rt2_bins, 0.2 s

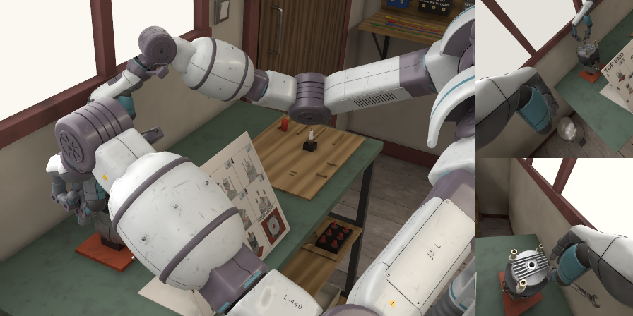R 869 29 291, -2 13 -99, 84 54 6, 25, tips 21 35 153, 30 81 154, 6 81 154. L 678 474 401, 0 0 -100, -87 50 0, 0, tips 29 -55 100, 26 -61 154, 8 -55 93. Base. Camera 178 1207 1038, 25 -82 -51, -95 -31 3

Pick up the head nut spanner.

0 128 128 124 128 128 128 201 128 128 128 128 128 128 128 128 128 128 128 128 128 128 128 255 128 128 128 128 128 128 128 128 128 128 128 128
